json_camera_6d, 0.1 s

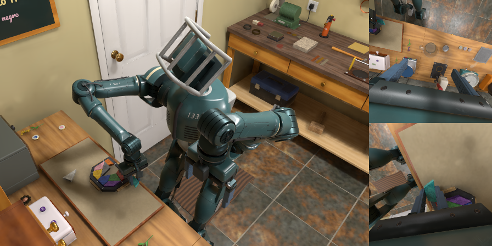R -211 242 1329, -4 74 67, -78 39 -49, 24. L 56 160 780, -4 73 68, 72 50 -49, 110. Base. Camera 1161, 4 -73 -68
{"right": {"position": [-0.211, 0.242, 1.329], "rotation": [0.621, 0.543, -0.565, -0.782, 0.389, -0.486], "gripper": 0.024}, "left": {"position": [0.056, 0.160, 0.780], "rotation": [0.695, -0.466, 0.547, 0.717, 0.496, -0.490], "gripper": 0.110}, "base": [0.000, 0.000, 0.000]}

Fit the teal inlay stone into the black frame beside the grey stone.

{"right": {"position": [-0.253, 0.216, 1.353], "rotation": [0.664, 0.526, -0.531, -0.746, 0.422, -0.515], "gripper": 0.019}, "left": {"position": [0.056, 0.160, 0.780], "rotation": [0.696, -0.466, 0.547, 0.717, 0.495, -0.490], "gripper": 0.110}, "base": [0.000, 0.000, 0.000]}
